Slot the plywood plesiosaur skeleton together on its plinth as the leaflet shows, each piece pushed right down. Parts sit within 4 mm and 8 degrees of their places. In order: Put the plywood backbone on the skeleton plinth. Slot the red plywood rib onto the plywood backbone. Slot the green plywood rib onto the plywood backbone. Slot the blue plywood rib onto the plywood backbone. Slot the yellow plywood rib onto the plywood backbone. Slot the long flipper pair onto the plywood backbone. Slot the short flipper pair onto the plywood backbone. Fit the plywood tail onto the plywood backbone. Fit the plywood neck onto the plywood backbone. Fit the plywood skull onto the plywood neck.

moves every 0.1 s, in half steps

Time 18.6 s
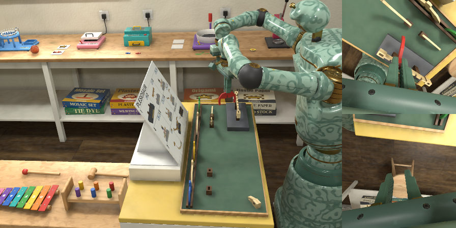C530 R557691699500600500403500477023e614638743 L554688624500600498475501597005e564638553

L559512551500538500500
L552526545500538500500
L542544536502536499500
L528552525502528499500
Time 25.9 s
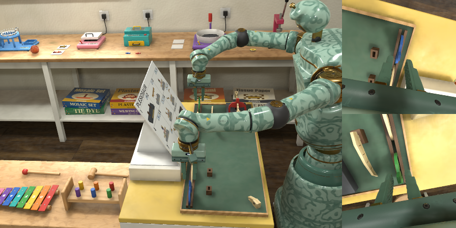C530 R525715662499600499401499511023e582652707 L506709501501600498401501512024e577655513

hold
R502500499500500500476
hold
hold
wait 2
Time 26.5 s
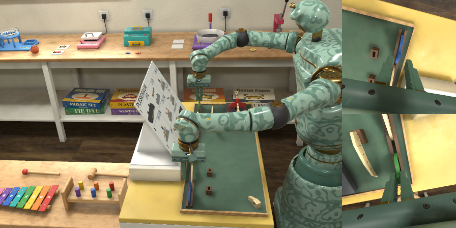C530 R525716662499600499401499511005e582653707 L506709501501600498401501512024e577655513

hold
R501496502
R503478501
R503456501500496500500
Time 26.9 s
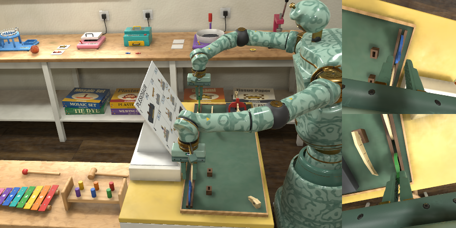C530 R525713662499600499401499511005e582652707 L506709501501600498401501512024e577655513

R502436499500484500500 L502498499
R502426499500472500500
R502420499499464498500
R502422499501462497500
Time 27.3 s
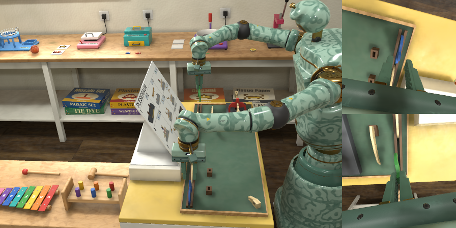C530 R525697662499600499401499490005e583643707 L506709501501600498401501512024e577655513

R507426495502462499500
R515428489500462500500
R528436479500462500500
R539448470500462500500
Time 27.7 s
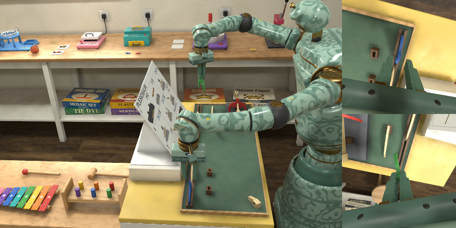C530 R529684659499600500407499462005e585633705 L506709501501600498401501512024e577655513

R551466462500460500500
R556482458499460498500
R559492455499462498500
R560498452499462498500
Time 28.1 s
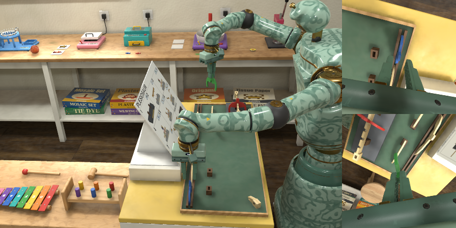C530 R541680650499600500422499437005e587629706 L506709501501600498401501512024e577655513

R561498454500462500500
R561498454500462500500
R561498454499462498500
R561500454499460498500
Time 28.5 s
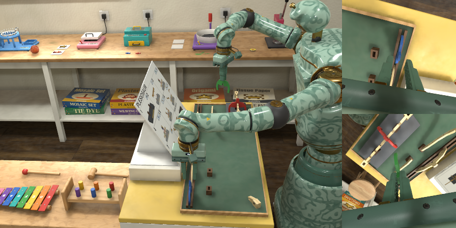C530 R554680640499600500443500418005e587627705 L506709501501600498401501512024e577655513

R561506454499460498500
R559514455499462498500
R551530461499462498500
R542544466500462500500
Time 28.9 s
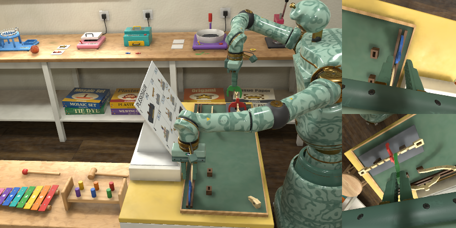C530 R565685631500600500469500405005e585628702 L506709501501600498401501512024e577655513

R529558476500462500500
R519566488498464501500e485542496
R507558495498478501500e487542501
R502540499500490500500
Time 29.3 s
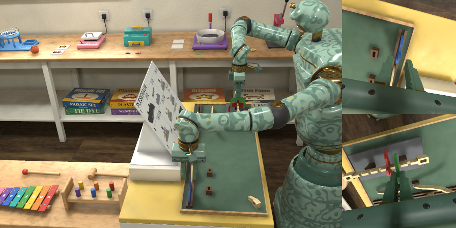C530 R568697629500600499489499401005e582635700 L506709501501600498401501512024e577655513

R502520499
hold
hold
R501498502
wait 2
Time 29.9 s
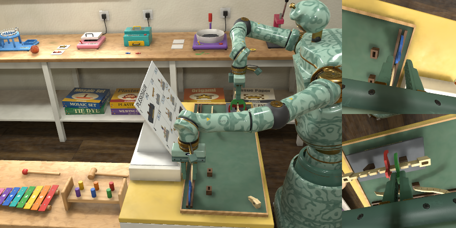C530 R568699629500600500490500401005e582637700 L506709501501600498401501512024e577655513

R501504502
R501508502
R503512501498502501500
R502514499
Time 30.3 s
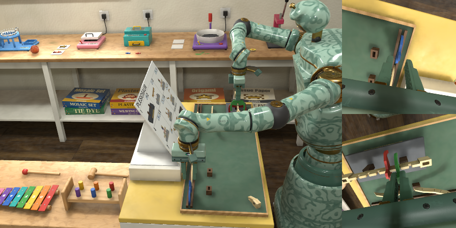C530 R568701629500600499489499401005e582638700 L506709501501600498401501512024e577655513

R502514499
R500514500
R501516502
R501516502
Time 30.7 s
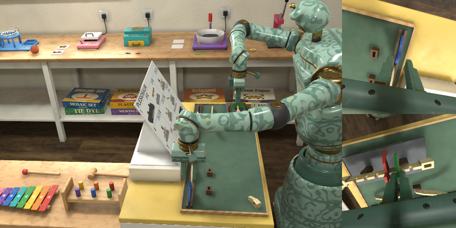C530 R568704629500600499489499401005e581640700 L506709501501600498401501512024e577655513

R503518501
R503516501
R500510500
hold
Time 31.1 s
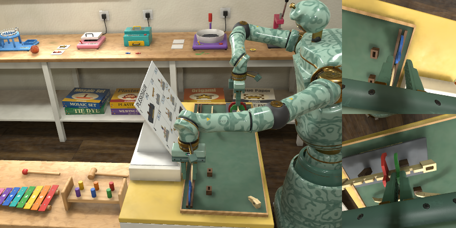C530 R568707629500600499489499401005e581642700 L506709501501600498401501512024e577655513

hold
hold
R501504502500500500510 L500508500
R501500502 L500518500
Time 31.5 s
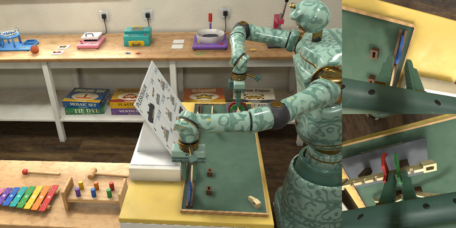C530 R568707629500600499489499401015e581642700 L506710501501600498401501512024e577656513

R500482500 L498526501
R502458499 L500528500
R502440504500508500500 L502524499
R500432511500516500509 L502518499
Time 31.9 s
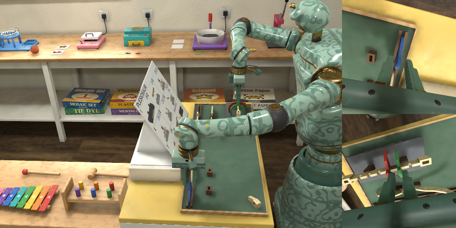C530 R568698630500600499485499401024e582637701 L506716501501600498401502512024e577658514

R498438525500526500500 L500510500
R493448540500532500500 L500504500500500500476
R491464554500536500500
R490478563500536500500
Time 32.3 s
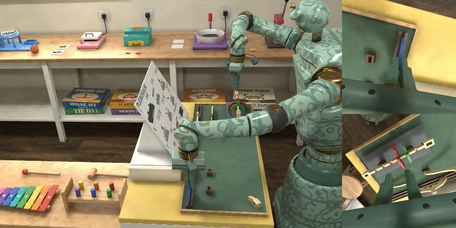C530 R566688639499600499462498407024e586632708 L506717501501600498401502512005e576659514

R490490568500536500500
R490496568502536499500
R490500568502536499500
R490500568502536499500 L501496502
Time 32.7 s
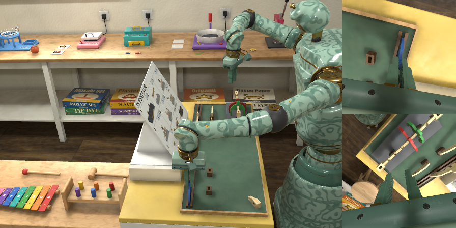C530 R564688653499600499439499420024e592632719 L506717501501600498401502512005e576659514

R489500570500538500500 L501480502
R489498570500538500500 L502456499500502500500e506474498
R491498569500536500500 L502424499501510502500e501460497
R490498568502536499500 L503402501501518502500e500454500
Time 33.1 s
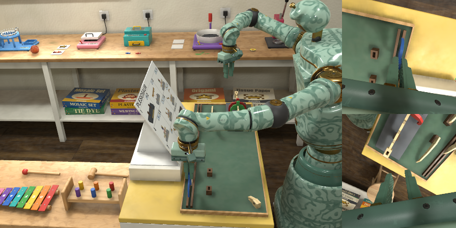C530 R561687668499600498420499440024e599633729 L506706501501600498401501517005e577654513

R490500568502536499500 L504392505500524500500
R488500568502536499500 L506392515499526498500
R490500568500536500500 L519408538499526498500
R490498568501536502500 L530428563500526500500
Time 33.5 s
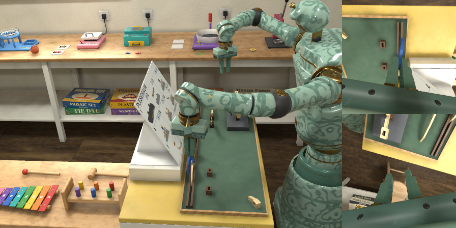C530 R559688682499600499407499463024e606635736 L508685506500600498406501534005e578645513

R490498568503536501500 L540458583500526500500
R490498568502536499500 L547484597501528497500
R488500568500536500500 L550498605501528497500e521490478
R488500568501536502500 L550502605503526497500e512490488
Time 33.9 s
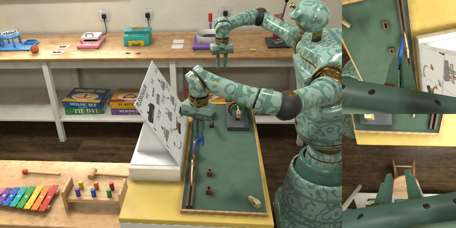C530 R556688696499600499401499489024e612637742 L516682526499600497415501552005e584643507

R490504568503536501500 L550500605503526497500
R491508565502534499500 L550502605501528497500
R493512549500524500500 L548502606502528499500
R496514532500512500500 L548500606502526499500
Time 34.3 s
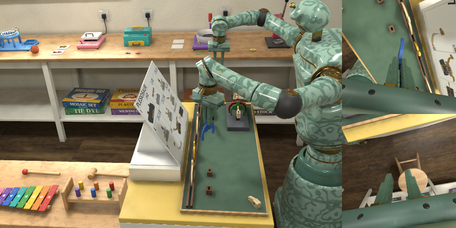C530 R554690708499600499401499510024e616639745 L526682548499600498427501568005e584642507

R499508513 L550500605501526497500
R500502504 L550500605501528497500
L548502606501528497500
L548502606502526499500
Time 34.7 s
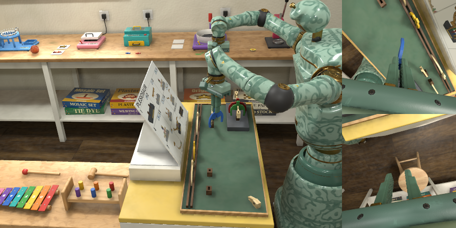C530 R554690709499600499401499511024e617639745 L535682570500600498441502581005e579640513

L550500605502526499500
L550500605502528499500
L550500605502528499500
L550500605502528499500
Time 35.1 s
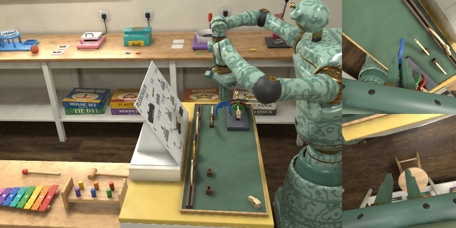C530 R554690709499600500401499511024e617639745 L545682592499600498459501591005e572638525

L549500603500526500500
L547500604500526500500
L547500604502526499500
L547500604502528499500
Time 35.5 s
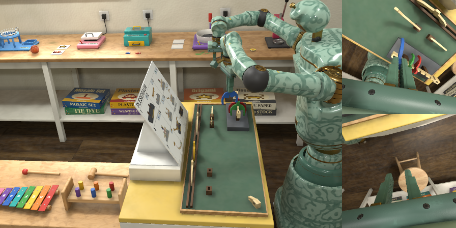C530 R554690709499600500401499511024e617639745 L555682615499600498477501597005e566636542

L548500601502528499500
L548504601502526499500
L544520596502526499500
L539540585501526502500
